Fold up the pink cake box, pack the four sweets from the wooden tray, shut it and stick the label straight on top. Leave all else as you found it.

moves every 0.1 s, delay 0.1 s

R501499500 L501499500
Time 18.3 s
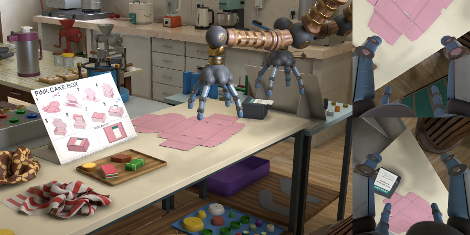C517 R618640830500600500445500416195t500390679i609500679m500609679r391500679e704575887 L536638733500600500555500584195t500610679i610500679m500390679r390500679e628573783

B500502499
B500508498
B501517496
B502526495
B502534493
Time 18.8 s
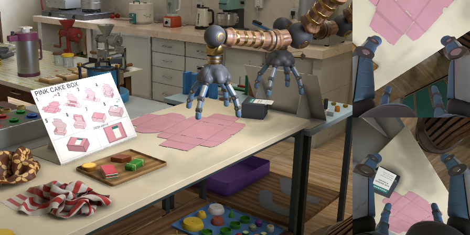C517 R616640827500600500444500417195t500390679i609500679m500609679r391500679e703575885 L534637731500600499556501583195t500610679i610500679m500390679r390500679e626573781

B502541491
B503547490
B503552489
B503556487
B503559486
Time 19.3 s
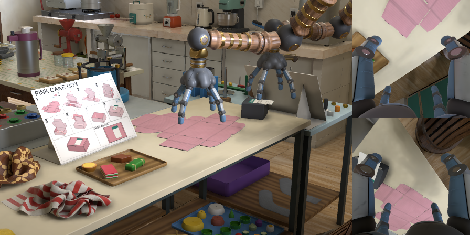C517 R603640810500600500441500419195t500390679i609500679m500609679r391500679e693575866 L517638717500600500559500581195t500610679i610500679m500390679r390500679e612573765

B504562486
B504563486
B504563486
B504562487
B504560487
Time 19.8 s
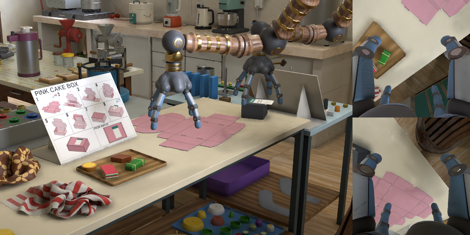C517 R585640789500600500437500422195t500390679i609500679m500609679r391500679e678575840 L494638701500600500563500578195t500610679i610500679m500390679r390500679e592573744

B503557487
B502553488
B502547490
B503540491
B502534493
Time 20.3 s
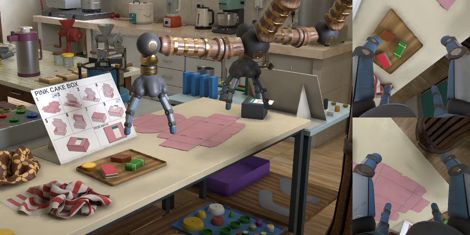C517 R568640771500600500434500425195t500390679i609500679m500609679r391500679e664575818 L474638687500600500566500575195t500610679i610500679m500390679r390500679e573573725

B501527494
R502500500 B501518496
B501510498
hold
hold
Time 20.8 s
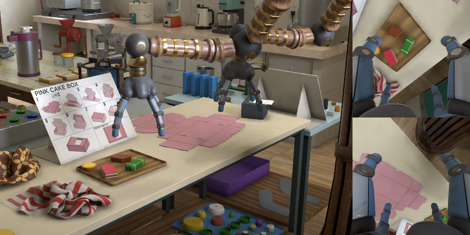C517 R562640765500600500432500426195t500390679i609500679m500609679r391500679e657575808 L466638683500600500568500574195t500610679i610500679m500390679r390500679e565573718

hold
hold
L500500498
hold
hold
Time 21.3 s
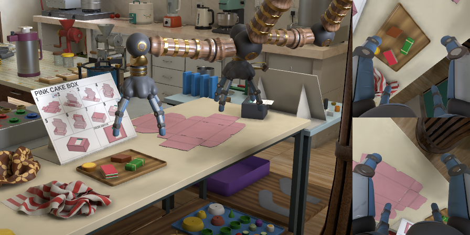C517 R562640765500600500432500426195t500390679i609500679m500609679r391500679e657575808 L466638683500600500568500574195t500610679i610500679m500390679r390500679e565573718

hold
hold
R497501510499499502500t500502500i498500500m500498500r502500500 L504500510500509502500t500498500i498500500m500502500r502500500
R491503522498498504500t500508500i493500500m500492500r507500500 L508502522501519505500t500492500i492500500m500508500r508500500
R486505536497497506500t500512500i488500500m500488500r512500500 L512503535502530508500t500488500i488500500m500512500r512500500
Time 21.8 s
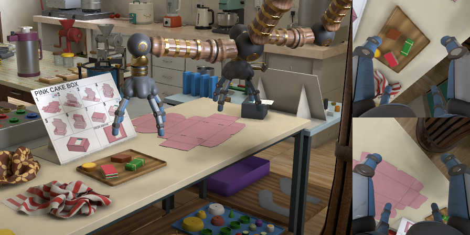C517 R560641770498600498434497425193t500394679i606500679m500606679r394500679e658574810 L467639688497600500577502563193t500607679i606500679m500393679r393500679e570575717

R481506545496495508500t500511500i489500500m500489500r511500500 L515505544502538509500t500489500i489500500m500511500r511500500
R479506549496495508500t500508500i489500500m500489500r511500500 L516505547502541510500t500492500i489500500m500511500r511500500
R479507550496495508500t500505500i490500500m500490500r510500500 L515506547502541510500t500495500i489500500m500511500r511500500e533519478
R479509549496496509500t500504500i496500500m500496500r504500500 L514506547503541509500t500495500i489500500m500511500r511500500
R479510549496496509500t500506500i496500500m500496500r504500500 L514507547503541509500t500494500i489500500m500511500r511500500
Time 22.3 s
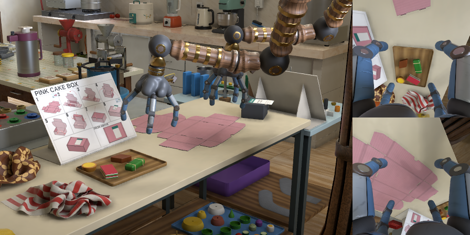C517 R549645793486599490442484420164t500407679i590500679m500590679r410500679e662570815 L474641711483598510599517500163t500593679i590500679m500410679r410500679e588585708

R478511548496495509500t500499500i495500500m500494500r505500500 L514508546503542510500t500493500i489500500m500511500r511500500
R478512547496495509500t500508501i479500500m500479500r521500500e491492506 L514509546503542510500t500492500i489500500m500511500r511500500e507515472
R479514547496496509500t500501500i499500500m500500499r501500500e487493504 L514510546504541509500t500492500i489500500m500512500r512500500
R479515547497496509500t500508500i494500500m500494500r506500500e481493502 L514510547504541509500t500491500i488500500m500512500r512500500
R479515546497496509500t500499499i510500499m500510499r490500499 L513511546503541509500t500491500i490500500m500510500r510500500
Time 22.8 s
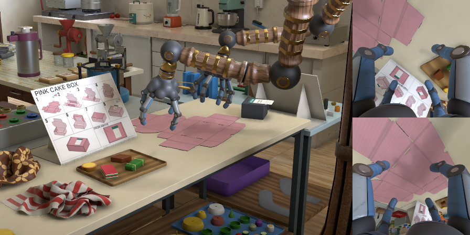C517 R537652819472594480453468418147t500413680i580500680m500580679r420500680e659566818 L481646738481594529565534432135t500582679i573500679m500427679r427500679e595594692

R480514544497496508500m500507500 L512512544503540509500t500491500i495500500m500505500r505500500
R484512536498497507500 L512513544503540509500t500491500i497500500m500503500r503500500e487498504
R488509526499498506500i503500500r497500500 L512513546504541510500t500495500i499500500m500501500r501500500e486494513
R494505513 L513512548504542510500t500495499i488500498m500511498r511500498e483491519
L512511546503540510500t500499500i499500500m500501500r501500500e480489523
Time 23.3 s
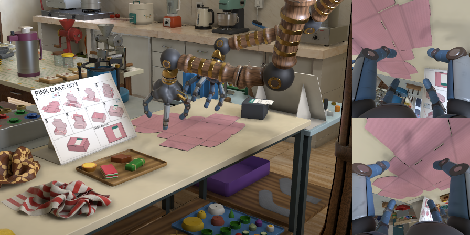C517 R527659839463589472463458417155t500413679i587500679m500588679r413500679e644562817 L489653765494590543491542410115t500569679i566500679m500435679r435500679e589595689

R501498499 L509508537502533508500t500497500i497500500m500503500r503500500e481488522
R501498499 L507506526502524506500t500497500i505500501m500496501r496500501e484489518
L503503514502513503500i503500500m500497500r497500500
L501500503501504501500
hold
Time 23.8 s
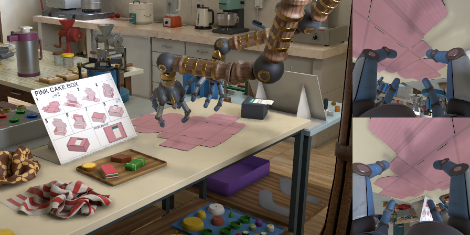C517 R527659839462589473463459417155t500413679i588500679m500588679r412500679e644562817 L493658781505589546447541426109t500565679i564500679m500436679r436500679e581590698

L500499498
hold
hold
hold
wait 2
R501497497 L500498497
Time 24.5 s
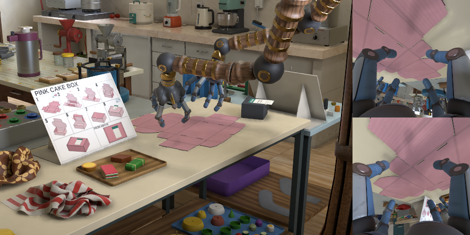C517 R527659839463589473463459417155t500413679i588500679m500588679r412500679e644562817 L493658781505589546447541426110t500565679i565500679m500435679r435500679e581590698

hold
hold
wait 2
L500499499
L499498500
L499496501500500501500
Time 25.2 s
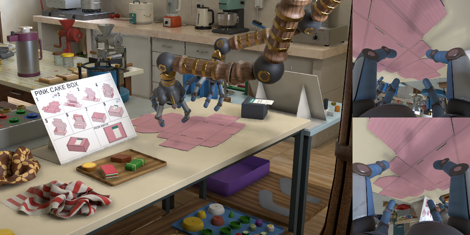C517 R527659839463589473463459417155t500413679i588500679m500588679r412500679e644562817 L493657780505589546447541426110t500565679i565500679m500435679r435500679e581590698

L498495501e494499500
L496494502501501501500e492499499
L495493502501501502500e492498501
L495492504e492498502
L495491505501501502500e490498501
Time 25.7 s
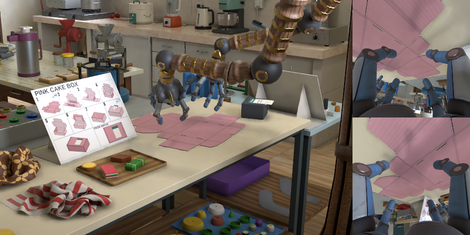C517 R527659839463589473463459417155t500413679i588500679m500588679r412500679e644562817 L491654782503589546445540427110t500565679i565500679m500435679r435500679e579591697

L494491505501501502500e490498500
L494490505501501503500e489498500
L494490505501501503500e488498499
L494490506501501502500e487498499
L494491505501502502500e487499499
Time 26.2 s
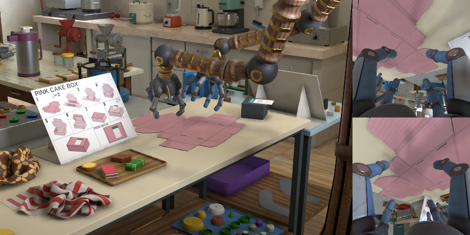C517 R527659839463589473463459417155t500413679i588500679m500588679r412500679e644562817 L487650786500588547442539428110t500565679i565500679m500435679r435500679e575590695

L495491505501502503500e487499497
L496491505500502503500e487498496
L498493504500502503500e487498496
L499494504500502502500e487499495
L499495504500502502500e487499495
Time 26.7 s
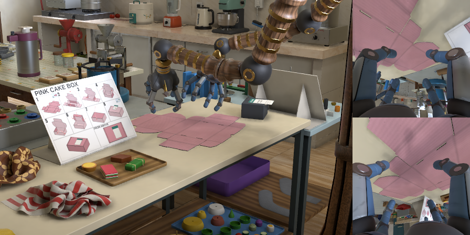C517 R527659839463589473463459417155t500413679i588500679m500588679r412500679e644562817 L485646789498588547438535430110t500565679i565500679m500435679r435500679e569591692

L499496503500502502500e487499494
L501497502500502502500e487499493
L501498501e487499493
L502499500500501500500e487499493
L502501499500501500500e487499492
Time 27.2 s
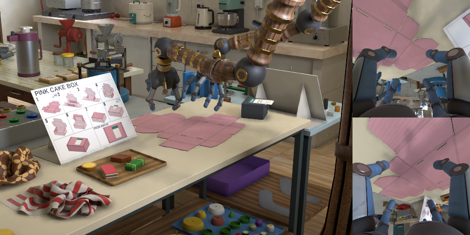C517 R527659839463589473463459417155t500413679i588500679m500588679r412500679e644562817 L485644792496589546434533432110t500565679i565500679m500435679r435500679e562591686

L501501498e487499491
L500501497501500499500e488498491
L500501496501499499500e488498491
L500501496501498499500e488499490
L500502495501498498500e488499490
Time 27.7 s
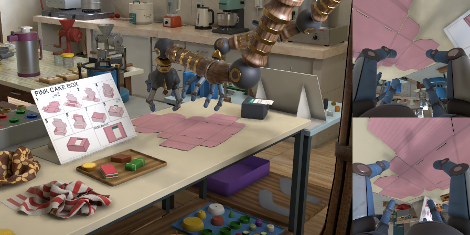C517 R527659839463589473463459417155t500413679i588500679m500588679r412500679e644562817 L485645791497589546435533432110t500565679i565500679m500435679r435500679e558591681

L501503494501498497500e489498491
L502504493e490498490
L503505493501499498500e490499490
L504506493501498497500e491499491
L505507492500498497500e491499492
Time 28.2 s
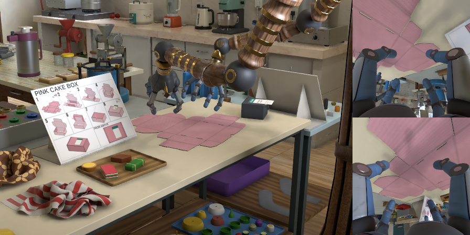C517 R527659839463589473463459417155t500413679i588500679m500588679r412500679e644562817 L486648788498588547438536430110t500565679i565500679m500435679r435500679e554592674

L505507492500499497500e492498492
L505507492500499498500e492498492
L506507492500499498500e493499492
R501499498 L506507492499499497500e493499494
L506507493499499497500e493498495
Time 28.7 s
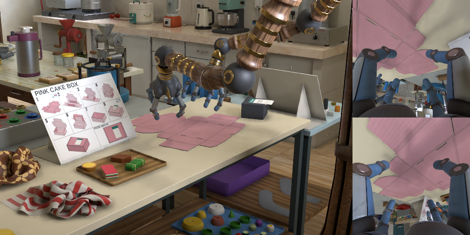C517 R527659839463589473463459417155t500413679i588500679m500588679r412500679e644562817 L489653784501588547443539428110t500565679i565500679m500435679r435500679e551593667

L505506493500499498500e494498495
L506506494500499498500e495498495
L506505495500499498500e494498496
L504504495500499498500e494499497
L503503495e495499499
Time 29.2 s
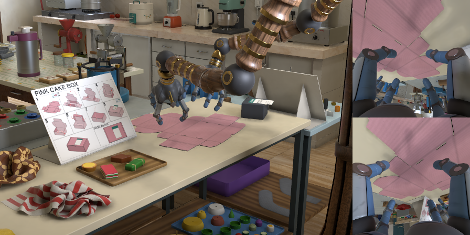C517 R527659839463589473463459417155t500413679i588500679m500588679r412500679e644562817 L491656782504589546446541427110t500565679i565500679m500435679r435500679e551593664

L503502496499500499500e495498500
L503501498e495497501
L501500498
hold
hold
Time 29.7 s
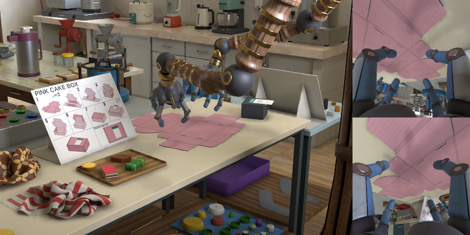C517 R527659839463589473463459417155t500413679i588500679m500588679r412500679e644562817 L492658780505589546447541426110t500565679i565500679m500435679r435500679e550593663

R501500499 L501502499
R499509498499500500500 L500513498501499500500
R498519496 L500524497
R499520496 L500526497
R500516498 L500523497
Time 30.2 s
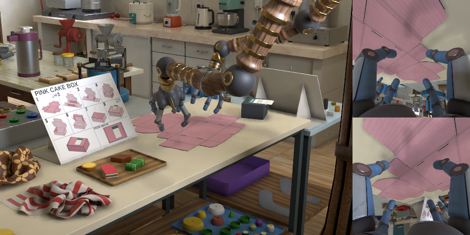C517 R526663838463588472463458417155t500413679i588500679m500588679r412500679e641563815 L492663780505589546447542426110t500565679i565500679m500435679r435500679e551593663

R501512499 L500518498
R502510498 L501513499
R501505498 L501506499
hold
R501503498t500498500 L502503500t500502501
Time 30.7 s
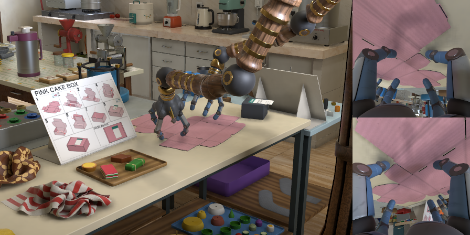C517 R526669838463589473462459417154t500414679i588500679m500588679r412500679e637564812 L492672779504589546447541426108t500563678i565500679m500435679r435500679e551593664

Rt500497500
Lt500503501
Rt500496500 Lt500504501
hold
Rt500495500 Lt500505501
